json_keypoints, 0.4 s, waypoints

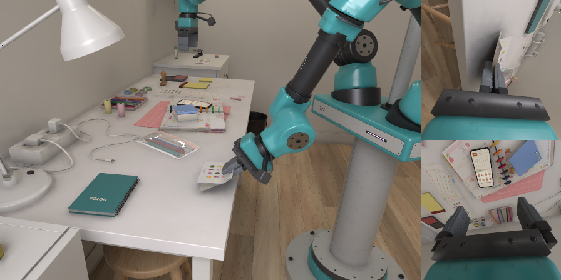R 650 -398 267, 0 0 -100, 54 84 0, 94. L 683 203 38, 69 -33 -64, 57 -29 76, 2. Camera 928 835 420, -27 -87 -41, -96 28 2
{"right": {"points": [649.7, -397.9, 387.1, 619.1, -446.0, 267.1, 680.3, -349.8, 267.1]}, "left": {"points": [600.8, 243.1, 115.0, 689.8, 199.9, 46.1, 677.1, 206.3, 29.2]}}

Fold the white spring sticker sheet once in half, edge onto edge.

{"left": {"points": [601.0, 243.1, 115.0, 701.0, 194.2, 60.9, 666.1, 211.8, 14.5]}}
